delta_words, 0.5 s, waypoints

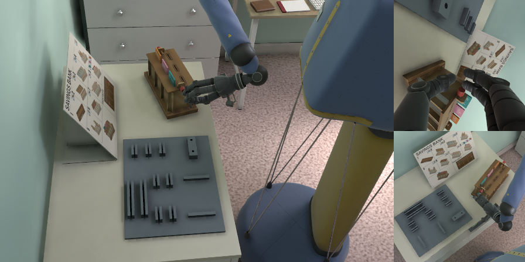R 45 1189 1293, -90 43 -5, -38 -85 -35, 14, tips 0 -19 176, 15 17 178, -15 18 178. Camera 2110, 4 73 69, 100 -6 0

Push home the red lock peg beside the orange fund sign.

R left 22 up 56 near 9 tipnear 9 ccw 3 tipright 8 open 1t500500500i500500500m500500500
